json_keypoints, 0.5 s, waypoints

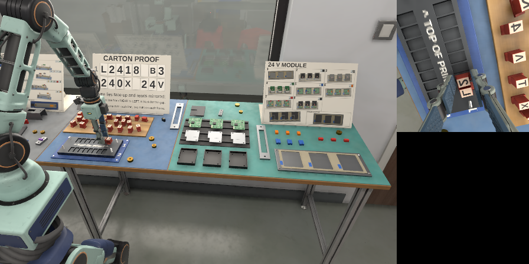R 431 -57 41, 1 0 -100, 100 1 1, 31. Base. Camera -456 -591 746, 80 10 -59, 11 -99 -2
{"arm": {"points": [430.4, -56.5, 160.6, 405.7, -57.2, 40.4, 456.9, -56.9, 40.8]}, "base": [0.0, 0.0, 0.000]}

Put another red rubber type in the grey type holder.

{"arm": {"points": [441.2, -41.6, 192.6, 417.1, -38.2, 72.4, 467.6, -46.5, 72.9]}, "base": [0.0, -0.2, 0.000]}
